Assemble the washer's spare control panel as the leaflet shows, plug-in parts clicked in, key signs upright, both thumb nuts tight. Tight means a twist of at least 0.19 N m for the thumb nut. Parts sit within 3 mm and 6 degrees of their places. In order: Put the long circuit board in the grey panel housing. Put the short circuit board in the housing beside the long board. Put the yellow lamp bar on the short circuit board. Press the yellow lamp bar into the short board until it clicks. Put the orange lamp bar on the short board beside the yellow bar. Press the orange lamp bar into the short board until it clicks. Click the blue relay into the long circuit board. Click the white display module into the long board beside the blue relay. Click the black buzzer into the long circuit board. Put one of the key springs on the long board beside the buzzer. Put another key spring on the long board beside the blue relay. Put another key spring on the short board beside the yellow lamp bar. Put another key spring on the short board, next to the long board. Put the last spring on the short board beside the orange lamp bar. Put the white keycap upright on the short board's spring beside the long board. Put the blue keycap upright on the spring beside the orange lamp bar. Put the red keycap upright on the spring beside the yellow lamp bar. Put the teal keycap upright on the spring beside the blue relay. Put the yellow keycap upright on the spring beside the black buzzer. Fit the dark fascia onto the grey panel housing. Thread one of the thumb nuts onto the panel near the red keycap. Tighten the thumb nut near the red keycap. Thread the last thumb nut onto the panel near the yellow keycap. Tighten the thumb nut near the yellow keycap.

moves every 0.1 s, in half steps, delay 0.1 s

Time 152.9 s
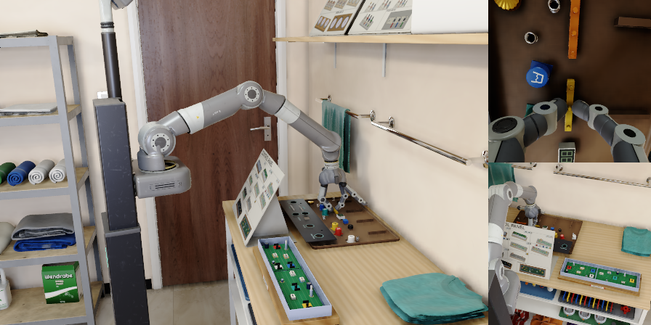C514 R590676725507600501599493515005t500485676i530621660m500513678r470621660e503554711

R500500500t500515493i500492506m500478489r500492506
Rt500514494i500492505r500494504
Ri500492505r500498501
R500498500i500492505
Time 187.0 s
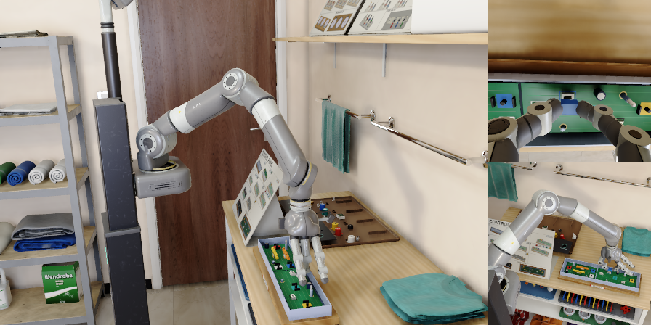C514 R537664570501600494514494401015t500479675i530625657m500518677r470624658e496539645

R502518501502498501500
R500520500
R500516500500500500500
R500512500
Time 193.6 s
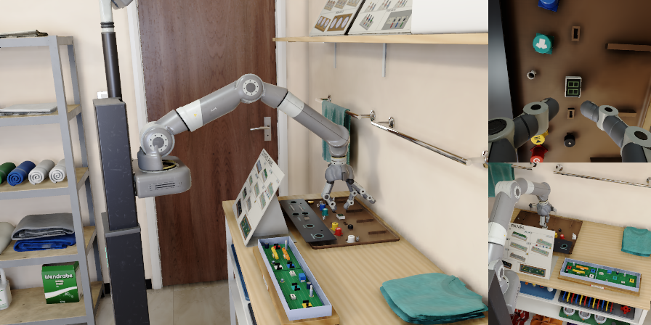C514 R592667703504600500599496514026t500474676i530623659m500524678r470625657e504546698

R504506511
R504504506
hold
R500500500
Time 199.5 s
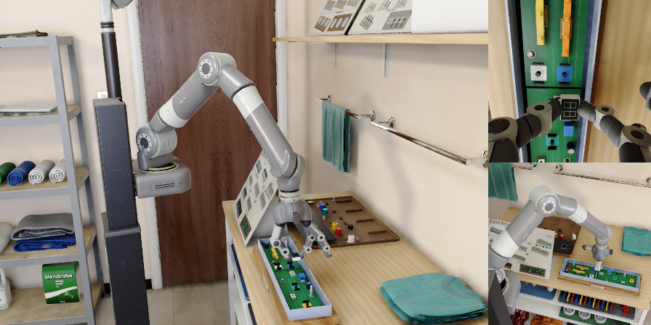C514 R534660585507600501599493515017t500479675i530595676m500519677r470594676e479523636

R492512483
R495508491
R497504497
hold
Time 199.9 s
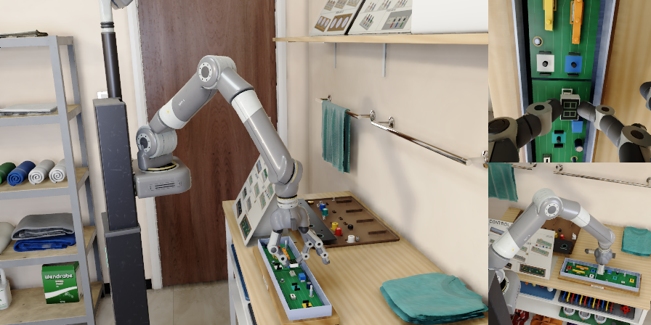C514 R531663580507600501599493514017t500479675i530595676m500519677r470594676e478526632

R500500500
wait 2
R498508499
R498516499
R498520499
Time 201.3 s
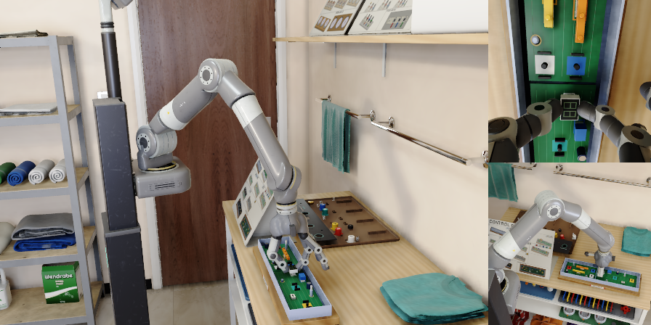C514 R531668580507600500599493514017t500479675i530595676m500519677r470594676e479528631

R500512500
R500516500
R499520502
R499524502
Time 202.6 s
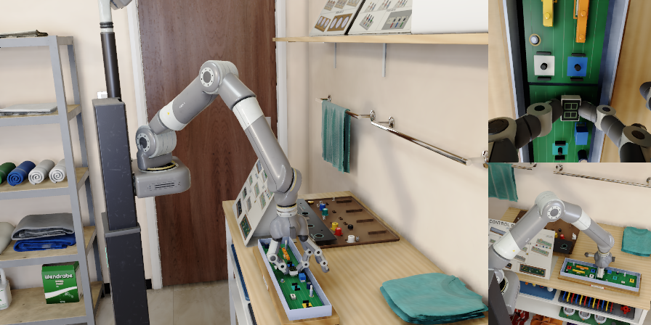C514 R531670580507600500599493514017t500480673i530595676m500520676r470594676e481530630

R499510502
R499502502
R500498500
R500498500
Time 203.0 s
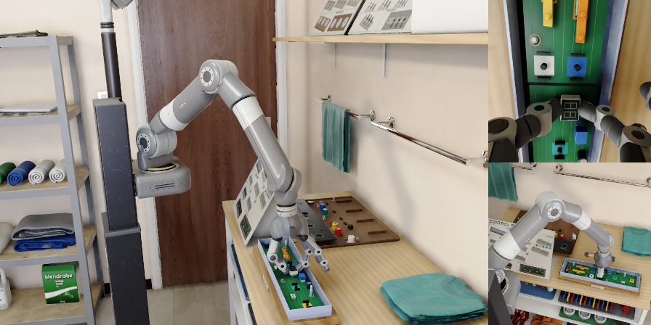C514 R531669580507600500599493514017t500479674i530595676m500520676r470594676e480529630

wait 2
Rt500512496m500480493
Rt500500499m500499500
Rt500499500m500501500
Rt500498500m500501500
hold
Ri500502499r500502499
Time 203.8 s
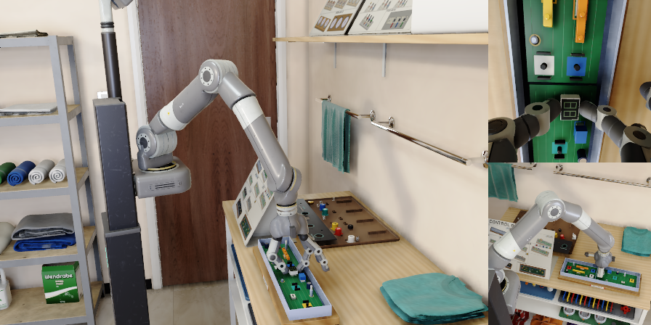C514 R531669580507600500599493514022t500476674i530595676m500522677r470594676e480529630

hold
Rm500500499
R500492500
R499478502
R505460509500498500500
R513444519500494500500t500499500i500511495m500501500r500511495
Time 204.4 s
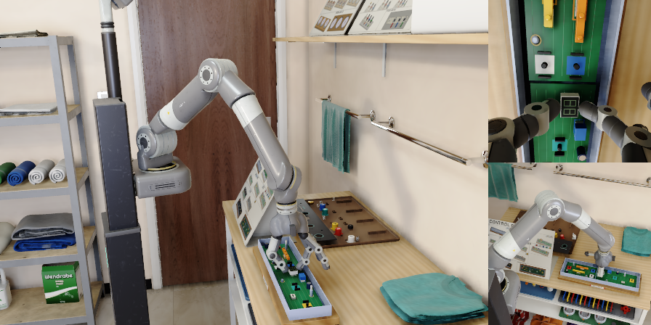C514 R531667580507600500599493514023t500476675i530596675m500522676r470596675e479527631

R530452545502486501500t500498501i500516491m500502501r500519490
R551478576502476501500t500497501i500516490r500516490e516488542
R564498595499468502500i500516489m500502501r500516489
R568504601499466502500i500511492r500512491
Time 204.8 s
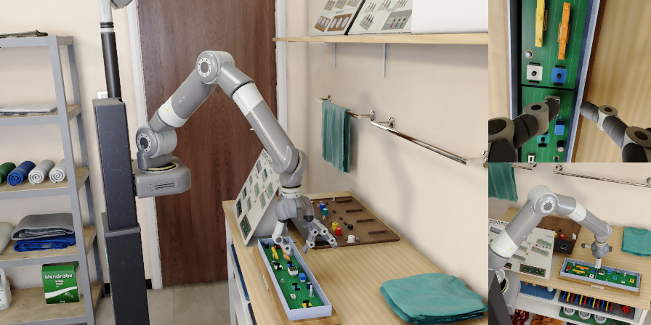C514 R538658590508600502596492525025t500475675i530610668m500523677r470612667e479522638

R566502601500468500500i500509493
R565502598500468500500r500503497
R567502599500468500500
R568504601500468500500r500502498
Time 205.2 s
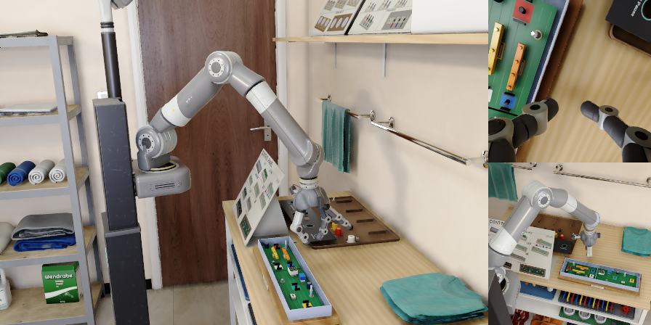C514 R553658612506600503587493549027t500474675i530623658m500524678r470623658e485523647

R566506601500468500500i500501499r500504496
R565508598500468500500
R567508599500468500500
R566510601502468501500r500503497
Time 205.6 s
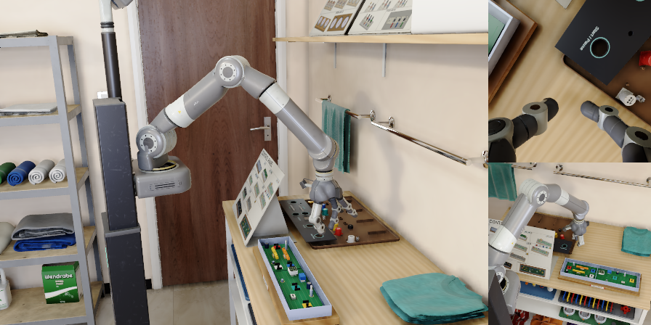C514 R568659635505600504572494569027t500474675i530624657m500524678r470622660e492528656

R565512598501468498500
R565512598501468498500r500503497
R563510594500470500500
R558512586500474500500
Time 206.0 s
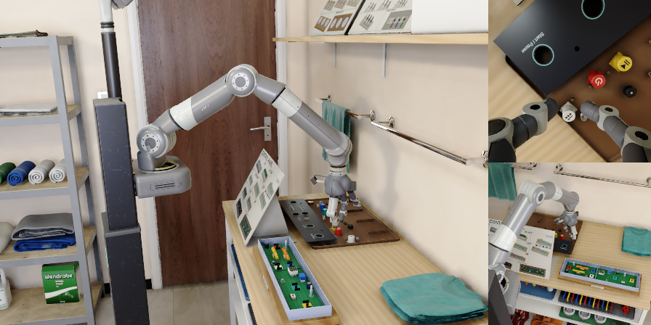C514 R580662654503600505555494583027t500474675i530624657m500524678r470621660e500536664

R548516573501480498500r500503497
R539518555501488498500
R527516541501494498500
R518514528r500503497
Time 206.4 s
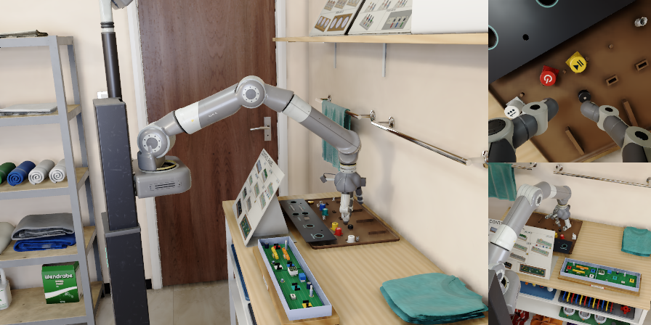C514 R593665674502600506538494592027t500474675i530624657m500524678r470620661e506547671

R510512516
R506508507r500503497
R505504504r500503497
Rr500503497
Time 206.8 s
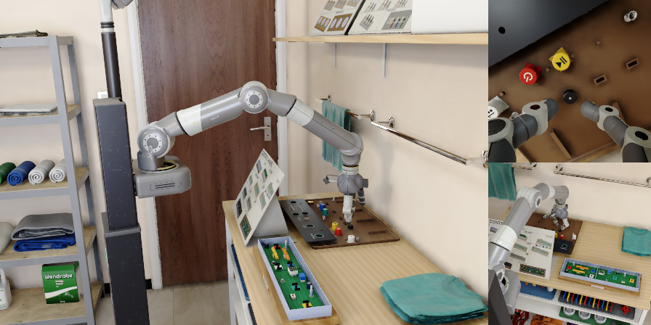C514 R596668678502600506537494593027t500474675i530624657m500524678r470618663e508551673

R501500503r500503497
hold
Rr500505496
Rr500506495
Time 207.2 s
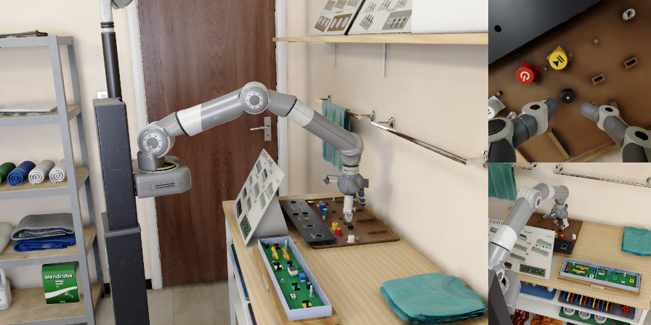C514 R597668678502600506537493592027t500474675i530624657m500524678r470616665e508552673

Rr500505496
Rr500505496
Rr500505496
R500508500r500505496
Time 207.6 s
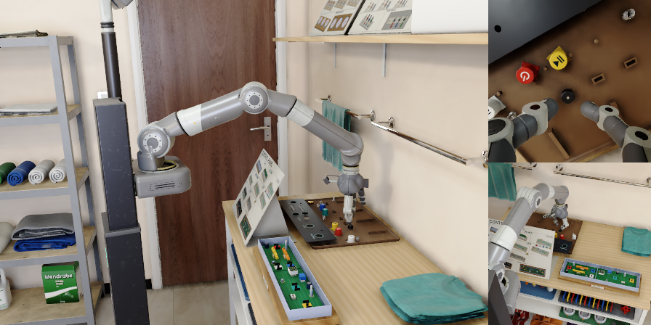C514 R597668678502600506537493592027t500474675i530624657m500524678r470621661e508552673

R500520500
R500530500
R500532500r500502498
R500526500
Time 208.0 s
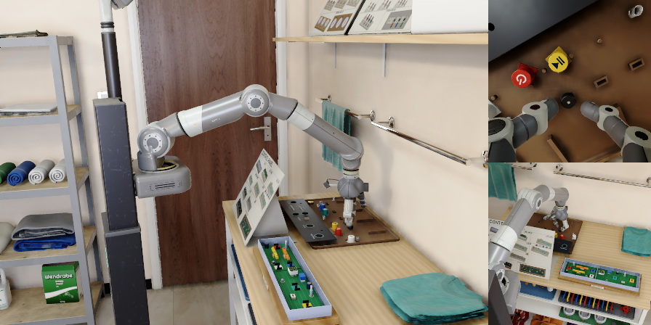C514 R597673678502600506537494592027t500474675i530624657m500524678r470623659e509554673

R502514501
R500508500
hold
hold
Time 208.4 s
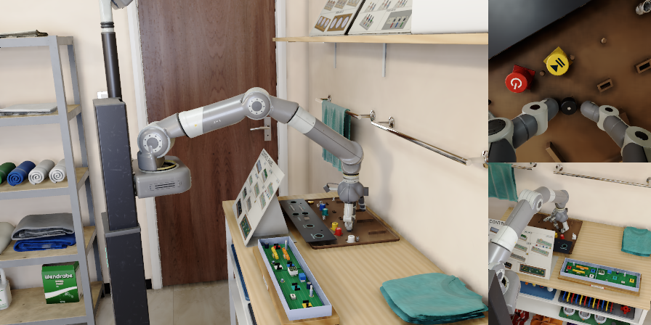C514 R597676678502600506537494593027t500474675i530624657m500524678r470623659e510557673

hold
Rt500504500m500496500r500502498
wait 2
Rt500504500m500496500
Rt500504501
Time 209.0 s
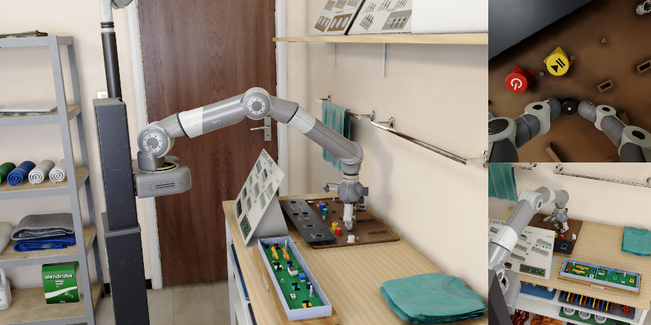C514 R597676678502600506537493592020t500477675i530624657m500521678r470622659e510557673

Rm500496500
Rt500507497i500497502m500487495r500501499
Rt500517492i500493506m500473487r500497502
Rt500524487i500492506m500463479r500494505
Ri500492506m500464481r500492506
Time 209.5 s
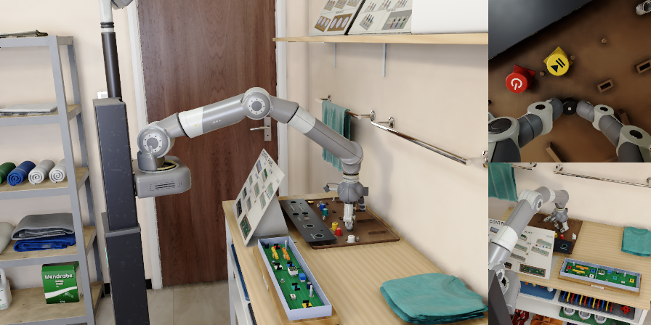C514 R597676678502600506537493592015t500480675i530621659m500518677r470620661e510557673

Rt500524489i500492506m500463480r500494504
Ri500492505r500496503
Ri500492505
Ri500492505r500502499
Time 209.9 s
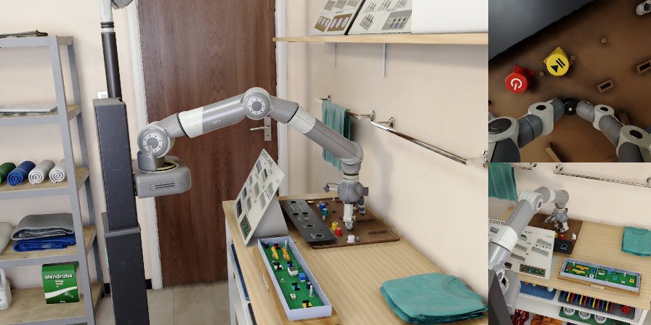C514 R597676678502600506537493592014t500481674i530611667m500518677r470607671e510557673

Ri500492505
R500494500i500492504r500499500
R500482500i500492504
R499464497i500493503r500498501
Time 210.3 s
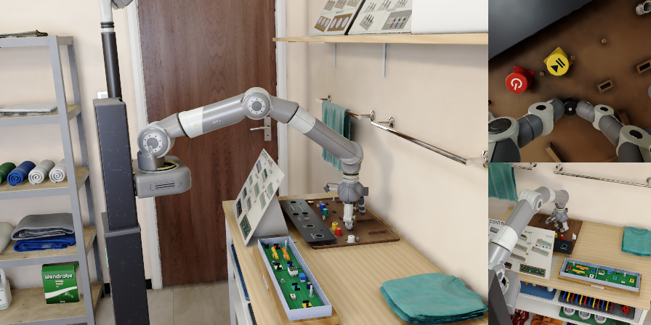C514 R597676678502600506537493592014t500481674i530603672m500518677r470608670e510556673

R495446491r500495503
R483448466
R461466425
R448480397
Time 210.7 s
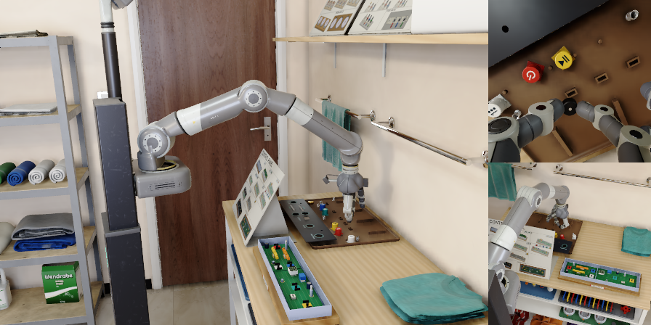C514 R595666675503600506537493593014t500481674i530595676m500518677r470604673e507548672

R444486391r500498501
R441488392
R441490392
R443490388499500502500r500498501
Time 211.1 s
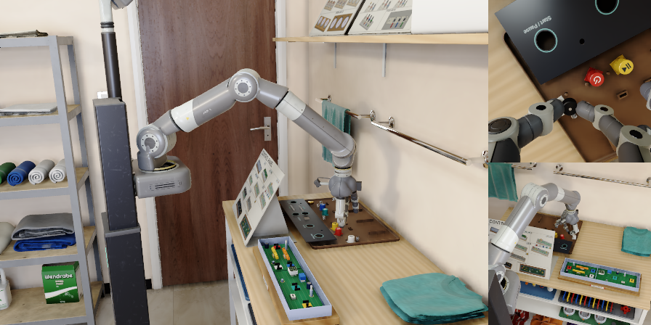C514 R583662652503600506537493593014t500481674i530595676m500518677r470601674e500538659

R445490389
R444488391
R442490390
R442492390
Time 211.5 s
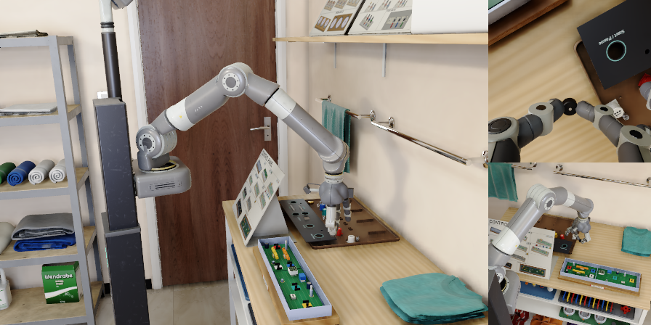C514 R570660627503600506537493593014t500481674i530595676m500518677r470600675e492533646

R442494390
R442496390
R444498391
R444500391e476508456
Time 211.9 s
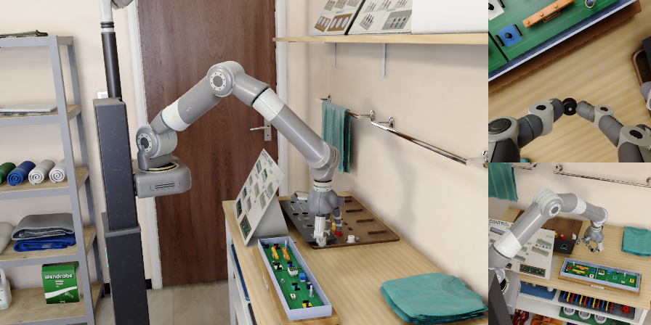C514 R557659602503600506537493593014t500481674i530595676m500518677r470600675e485531634

R442500390
R442500390
R442500390
R445500394
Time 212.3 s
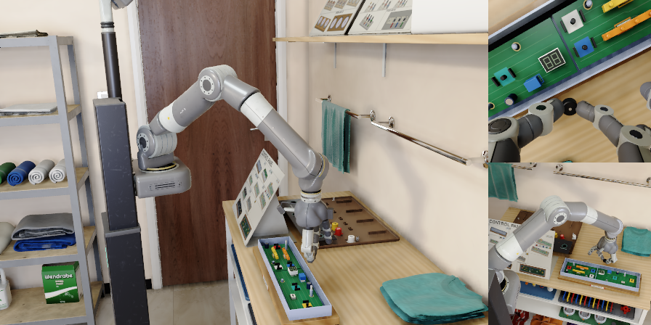C514 R546659581502600506537493593014t500481674i530595676m500518677r470600675e479534623

R449502400497500501500
R456506414
R463514431
R473516448
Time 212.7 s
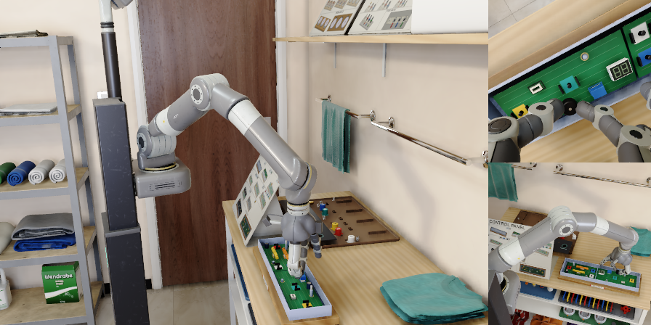C514 R533659556502600506537494593014t500481674i530595676m500518677r470600675e473539613

R483516466
R489514480
R494508489
R496504494
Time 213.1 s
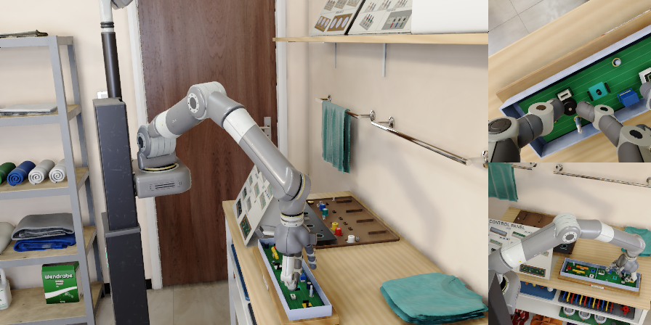C514 R529663547502600506537494593014t500481674i530595676m500518677r470600675e472545608

hold
R498502499
hold
hold
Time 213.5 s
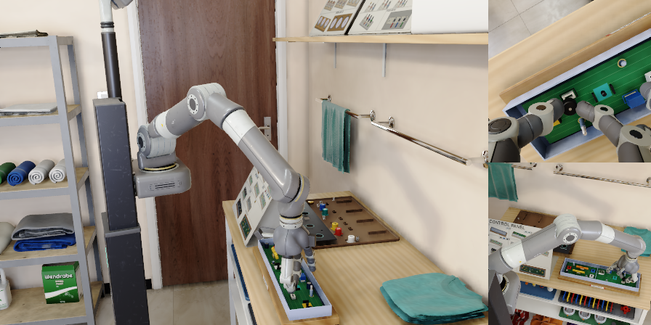C514 R528663546502600505537494593014t500481674i530595676m500518677r470600675e471545608

hold
Rt500523490i500512494m500462480r500512492
Ri500515492r500515491
Ri500515491r500515490
Ri500515490r500514490
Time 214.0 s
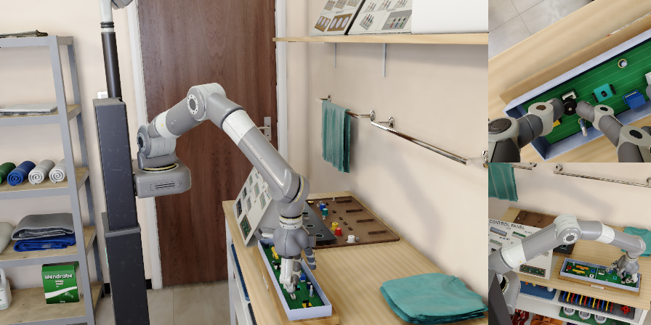C514 R528664546502600505537494593014t500481675i530604671m500518677r470609669e471545608

Ri500513491r500505495
Ri500509493m500463480r500506495
Ri500507494r500506495
Ri500505496r500506495
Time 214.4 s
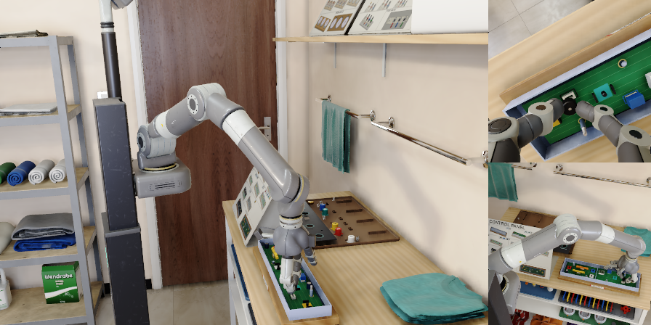C514 R528664546502600505537494593014t500481675i530620661m500518677r470617664e471545608

hold
hold
R500508500
R502518501502500501500
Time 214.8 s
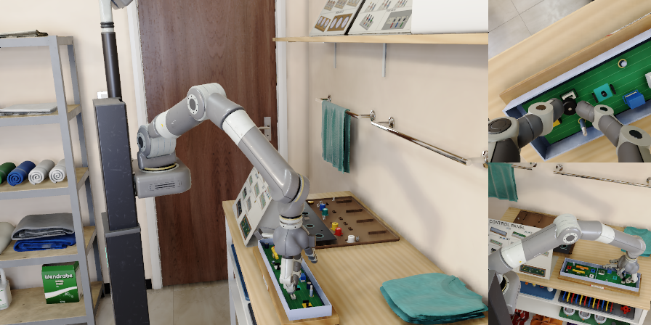C514 R528664546502600505537494593014t500481675i530625656m500518677r470623659e471545608

R502520501
R500516500
R500512500
R500508500
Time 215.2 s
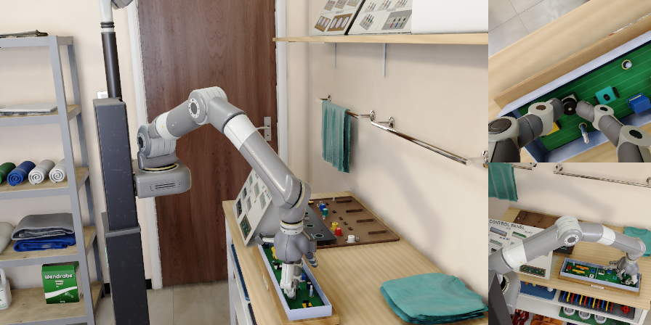C514 R528667546501600506537494593014t500481675i530625656m500518677r470623659e472548607

hold
hold
R500504500
R500508500
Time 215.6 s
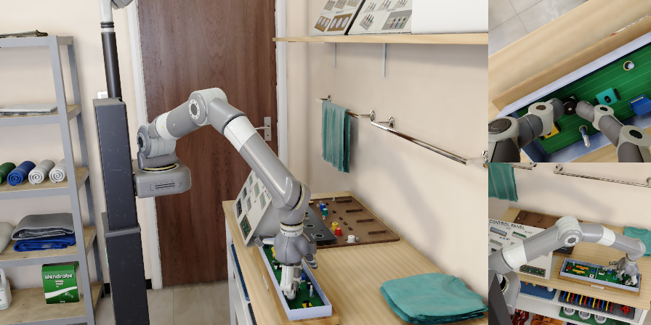C514 R528668546502600506537494593014t500481675i530625656m500518677r470623659e472549606

R499512502
R499518502
R499522502500500500500
R499528502
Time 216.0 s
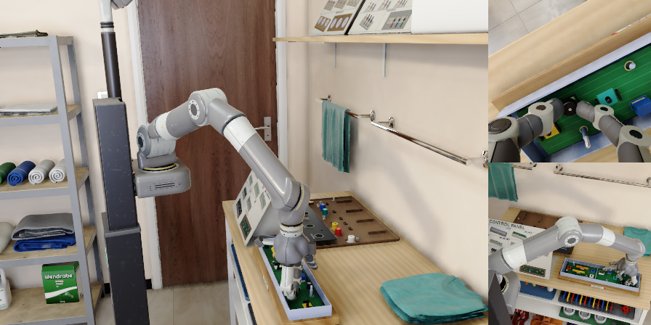C514 R528669546502600506537494593014t500481675i530625656m500518677r470623659e472549606

R500530500
R499534502
R499536502
Ri500501499r500504496
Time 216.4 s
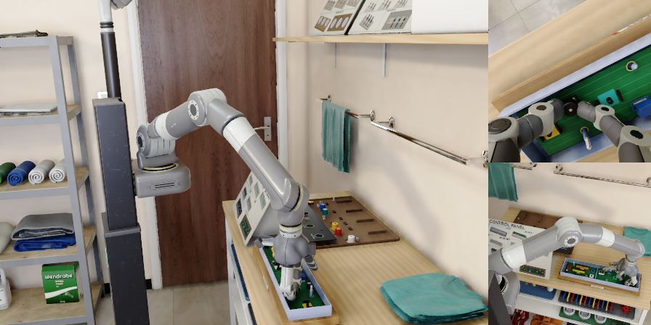C514 R528670546503600505537495593013t500482674i530625656m500519676r470623659e472549606

R501536503
R501534503r500504496
R501528503r500504496
R501520503
R501512503
R499504502
